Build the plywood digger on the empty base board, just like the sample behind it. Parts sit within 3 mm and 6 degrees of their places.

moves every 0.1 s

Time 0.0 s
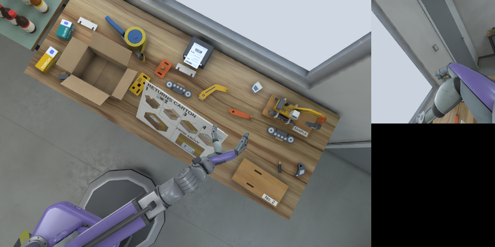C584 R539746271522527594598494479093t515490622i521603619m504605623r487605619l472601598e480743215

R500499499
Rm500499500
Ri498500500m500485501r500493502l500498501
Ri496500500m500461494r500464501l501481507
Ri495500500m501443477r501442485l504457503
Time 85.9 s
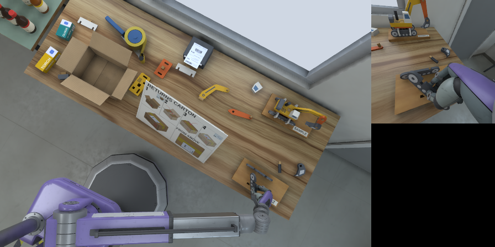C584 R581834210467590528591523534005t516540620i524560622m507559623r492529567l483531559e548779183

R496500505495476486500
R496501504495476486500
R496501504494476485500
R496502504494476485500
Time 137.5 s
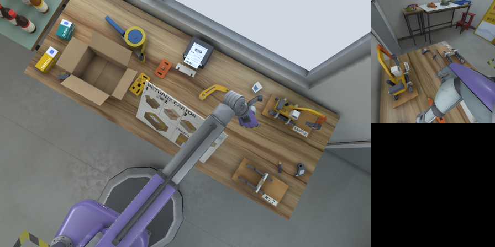C584 R574804297545580540527531409065t515490622i516603619m506536587r492531578l482532570e525756283

B518566500
B519569500
B519570501
B519571501
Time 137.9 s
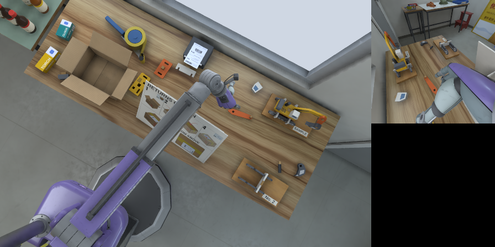C584 R552804318545580540527530409065t515490622i516603619m506536587r492531578l482532570e502756304

B520572500
B519569500
B519568501
B518567501
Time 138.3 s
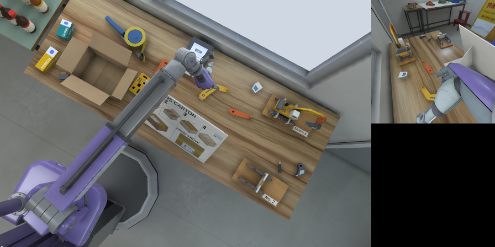C584 R529804339545580540527531409065t515490622i516603619m506536587r492531578l482532570e479756325

B518565500
B516560500
B515556501
B514552501
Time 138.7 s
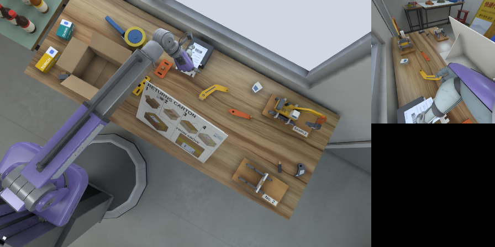C584 R508804358545580540527530409065t515490622i516603619m506536587r492531578l482532570e459756343

B513546500
B511540500
B510535500
B508528500
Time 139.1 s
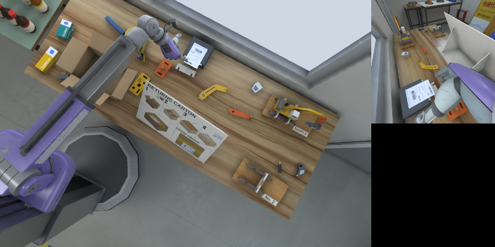C584 R494804371545580540527530409065t515490622i516603619m506536587r492531578l482532570e445756356

B506522500
B504515500
B502508500
hold
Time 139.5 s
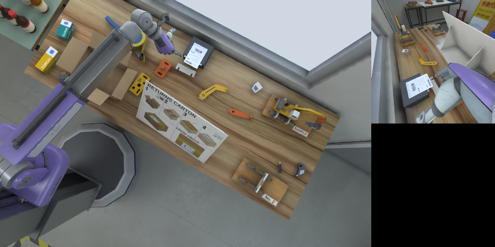C584 R489804375545580540527530409065t515490622i516603619m506536587r492531578l482532570e440756361

hold
hold
hold
hold
hold
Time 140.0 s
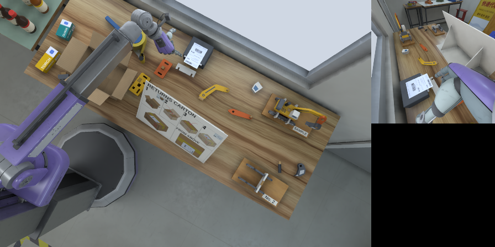C584 R489804375545580540527531409065t515490622i516603619m506536587r492531578l482532570e440756361

R497505496t500502500i500498501
R493513493499500501500t500506500i500495502
R486521486t500509500i500492502
R480527479t500510500i500491502
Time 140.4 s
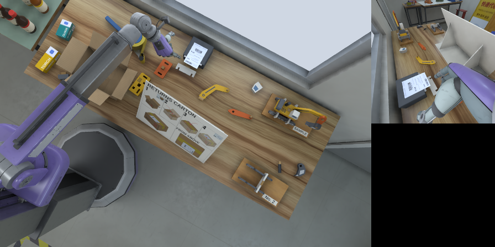C584 R486809373544581539527530408056t515496622i516598620m506536587r492531578l482532570e437761359

R477532475500499500500t500510500i500491502
R478535477499499500500t500511500
R487534486498500501500t500511500i500494501
R498533496497500503500t499509500i499493501
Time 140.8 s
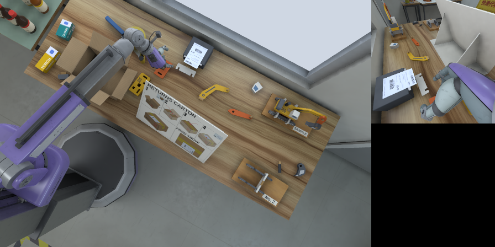C584 R478823364544581539528529408039t515509622i516589622m506536587r492531578l482532570e430773351

R511533508496500505500t500506500i499491501
R520534517495500506500t500504500i500490501
R525531522495500506500t500504500i500489500
R525528522496500506500t500505500i500493500
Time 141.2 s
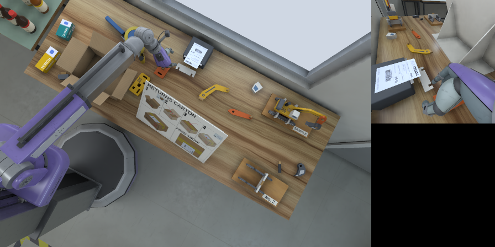C584 R485838370538586533526525407026t515516622i515577623m506536587r492531578l482532570e440784360

R520522517497500504500t500506500i500495500
R513517511498500503500t500507500i500496500
R506510505t500498499i500494499
R502504501t501509497i501485497m500499497r500499497l501500499
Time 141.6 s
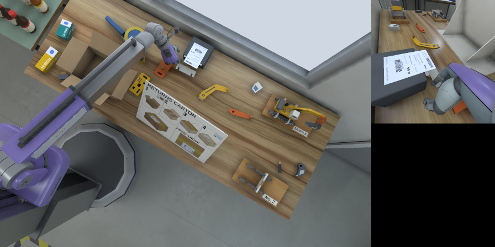C584 R491846376533589530525523406016t515522622i515570623m506536587r492531578l482532570e448790368

R500500499500500500500t500502500i499500500m500499500r499500500l500500501
Rt500502500i500501500l500500501
Rt501509498i501493499m500499498r500500497l501500499
Rt500500501i500504500m500501500r500501500l500501501
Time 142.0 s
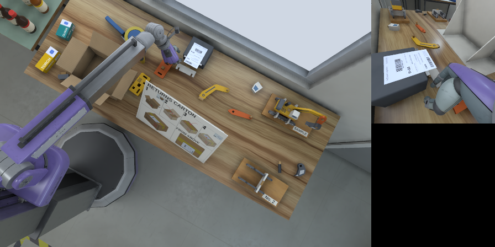C584 R491846376533589530525522406008t515526621i516564622m506535586r491531578l482532570e448791368

R500499499m500501501
Rr500500501
hold
hold
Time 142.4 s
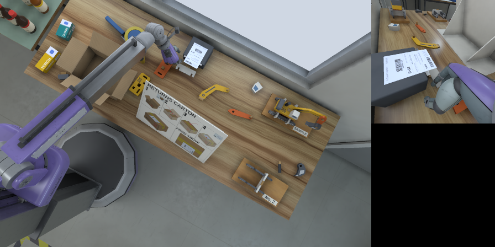C584 R491846376533589530525522406013t515525622i515570623m506536587r491532578l481533571e448791368

R500503499l501500500
R500508499500501500500
R500511499
R500509499
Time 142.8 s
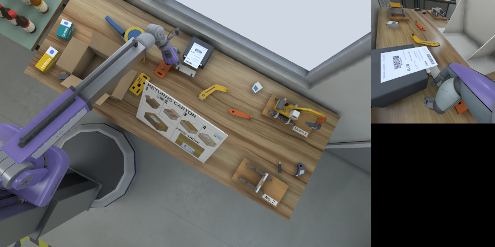C584 R491850376534589530524522405014t515525622i515570623m506537587r491531578l482533570e448794368

R498505496500499499500
R494501492500498500500
R491499487500497500500
R489499484500495500500
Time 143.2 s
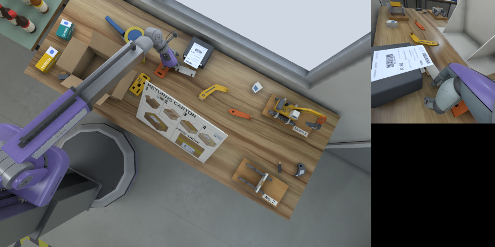C584 R489851372533589531527522406014t515525622i515570623m506537587r491531578l482532570e446795365

R488499479500492500500
R489499475500491500500
R492499475500492500500
R496499478500493500500
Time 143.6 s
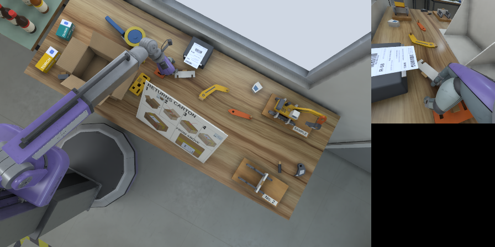C584 R485851363529589534538522410014t515525622i515570623m506537587r491531578l482532570e441795353

R499499482500494500500
R500498487500496500500
R498496495500498500500
R497494502
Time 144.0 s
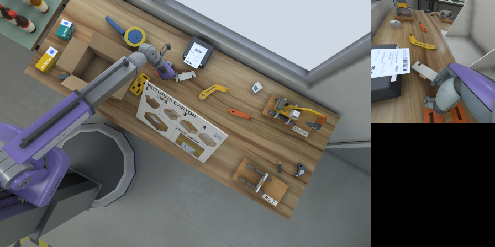C584 R484850359527589536543522412014t515525622i515570623m506537587r491531578l482532570e439794347

R498490503
R499487501
R500490500
R500495500
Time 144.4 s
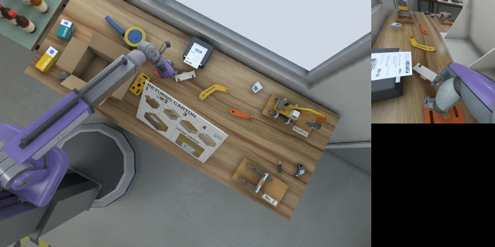C584 R484846360527589536542522412014t515525622i515570623m506537587r491531578l482532570e439791347

hold
hold
hold
R500497498
R501494497
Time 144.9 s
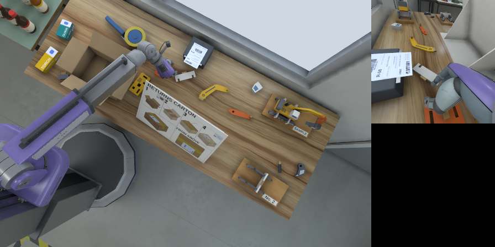C584 R484846360527589536542522412014t515525622i515570623m506537587r491531578l482532570e439790347

R502493496
R502494496
R502496498
R501497499
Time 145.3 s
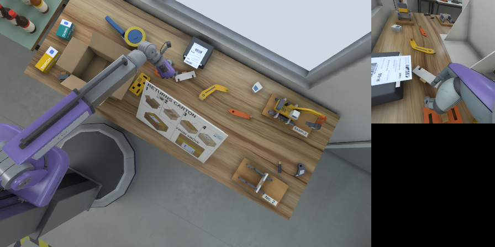C584 R485844359527589536542522412014t515525622i515570623m506537587r491531578l482532570e440788346

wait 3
Rt500499500i500502501
Rt499492501i499510500
Rt500480502i500521499
Rt500471500i500527496
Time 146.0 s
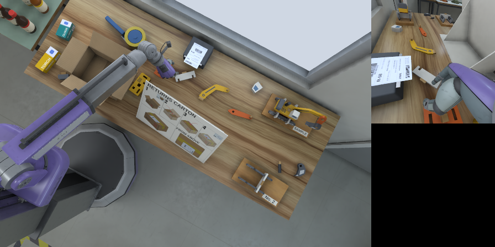C584 R485844359527589536542522412027t515516624i515580623m506537587r491531578l482532570e440788346

Rt501477499i501523496
Rt500484498
hold
Rt500496499
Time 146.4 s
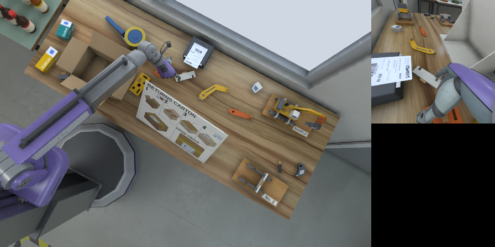C584 R485844359527589536542522412063t515492623i516603619m506536587r491531578l482532570e440788346

hold
R500499498t500503500i500497501
R502498496499501501500t500507500i500494502
R505498494498502501500t500510500i500491503
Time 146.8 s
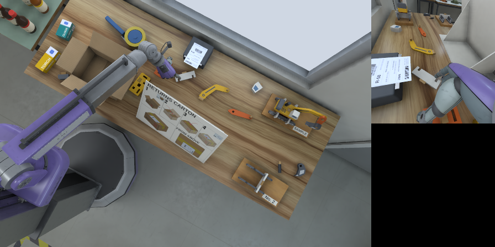C584 R486844358527590535541522412057t515495622i516599620m506536587r491531578l482532570e440788346

R506497494497502501500t500511500i499490502
R506498494497502502500t500509497i499490496
R507500492495503503500t500511489i500490490
R508502492494504504500t500510487i501490486
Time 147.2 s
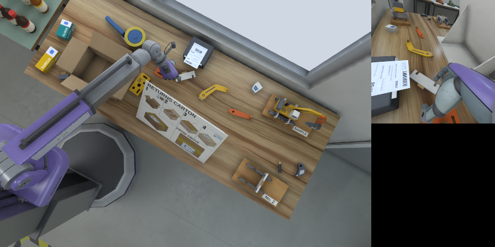C584 R488844355525593528537518409036t515510616i515585615m506536587r491531578l482532570e444788347

R508502492494504504500t500509488i501490487
R508503492494504504500t501505494i501496493
R507505493493504505500t501505496i501497497
R506507494493504505500t500503499m500500499
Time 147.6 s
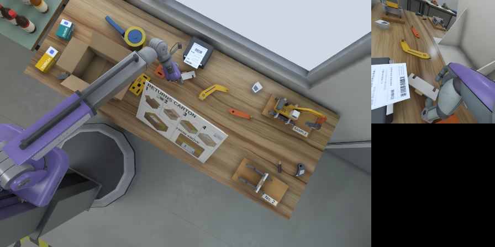C584 R492846352520596518531511406025t516518606i517578605m506536587r491531578l482532570e451789350

R505507495493503505500t500508498i501493498m500499496r500499496l501499498
R504507496494503504500t500501500i500499500m500499500r500500499l500500501
R503507497496502504500m500500501l500500501
R502506498497502503500t500498500r500500501
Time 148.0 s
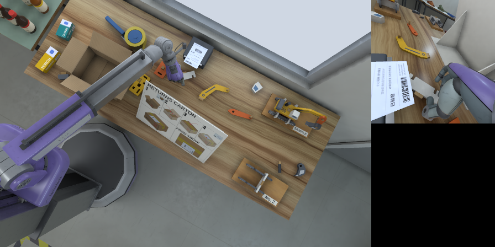C584 R493849350515598510527506404021t516520606i517576605m506536586r491531578l482532570e456792354

R502505498497501502500
R501504498498501502500
R500503499
hold
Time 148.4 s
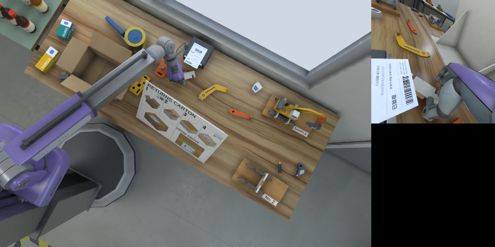C584 R493851350513599508526504403022t516520606i517576605m506536586r492531578l482532570e459794355

hold
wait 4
R500500499499500500500
R500502499
R499504499
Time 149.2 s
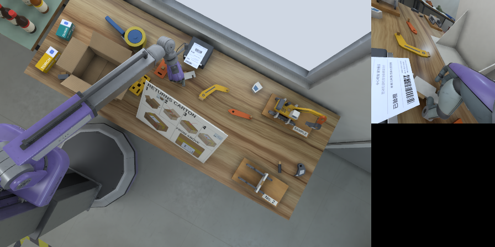C584 R494852350513599507526503403022t516520606i517576605m506536586r492531578l482532570e459795356

R499505499
R499505499
R500504499
R500504499
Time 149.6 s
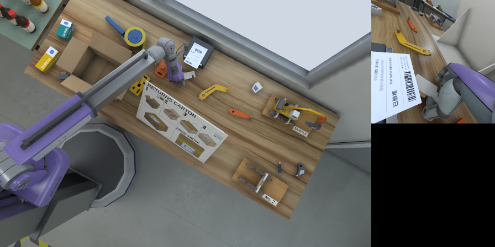C584 R493854350513599507526503403022t516520606i517576605m506536586r492531578l482532570e459797356

R500504499
R499503499
R499502499
R499502499
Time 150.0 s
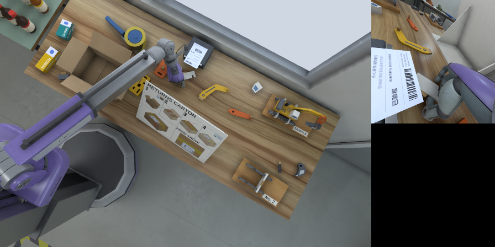C584 R493856350513599507526503403022t516520606i517576605m506536586r492531578l482532570e459799355

hold
R500501499
R500502500
hold
R500499499
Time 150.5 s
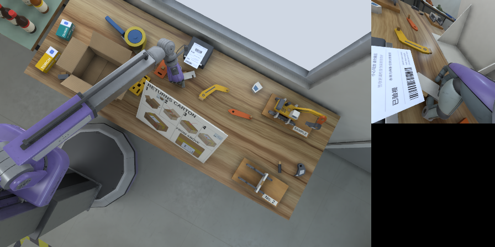C584 R493857350513599506526503403022t516520606i517576605m506536586r492531578l482532570e459800356

hold
hold
R499499500
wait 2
Rt501503498i500497500
R500500499t501504498i500495500
Rt501504499
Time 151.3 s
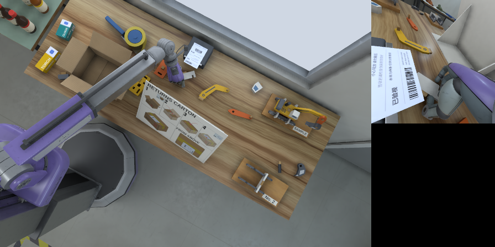C584 R493857350513599507526503403018t517522604i517574605m506536586r492531578l482532570e459799356

Rt501505500i501495500
Ri501495500
Rt500501500
Ri500498499r500500499l501500500
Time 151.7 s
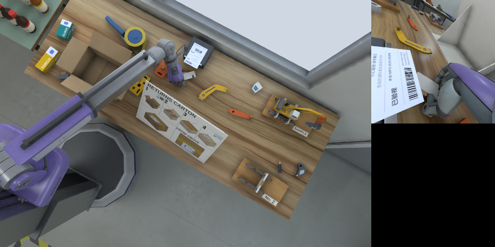C584 R493856350513599507526503403013t518525605i518571605m506536586r492531578l482532570e459799355

R500500500t499502498i500496498m500498496r500499496l501500497
Rl502499496
Rt500504499i500496499m500498496r500499496
R500500499m500498496r500499496l502499496
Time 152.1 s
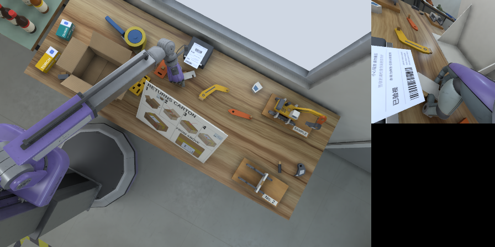C584 R493857350513599507526503403012t517525604i517570605m506534583r492530575l483531567e459800356

Rm500498496r500499496l501499496
Rm500499496r500499496l501499496
Rm501499496r500499496l501500497
Rm501499496r500499496
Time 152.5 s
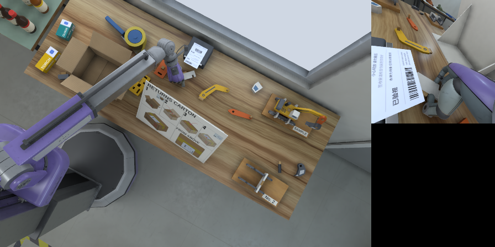C584 R493857350513599507526503403011t517525604i517570605m507532578r492529570l483530562e459800356

hold
Rm500500497r500500497l500501499
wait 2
R500497499t501504499m500501499r500500497l501500500
R500494499
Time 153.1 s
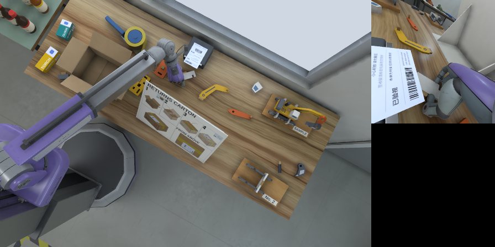C584 R493856350513599507526503403011t517525604i517570605m507532573r492529567l483531559e459799355

R500491500
R499489500
R499487499
R498484497500499499500
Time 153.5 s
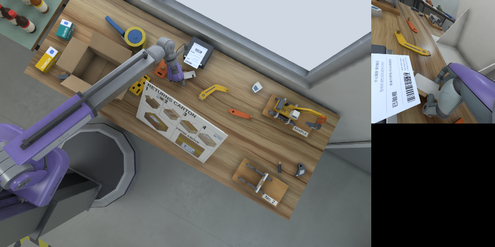C584 R493853350513599507526503403011t518525604i517570605m507533573r492529566l483531559e459796355

R494480492499497497500
R489475487499495496500
R488466484500492494500
R489458485501490493500
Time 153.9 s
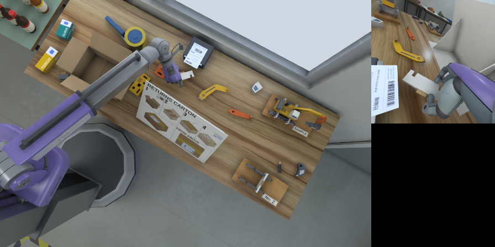C584 R490842346517598507533501405011t518525604i517570605m507533573r492529566l483531559e451788350

R492454488502488492500
R496454493502488492500
R499455497502487491500
R501455499502487491500
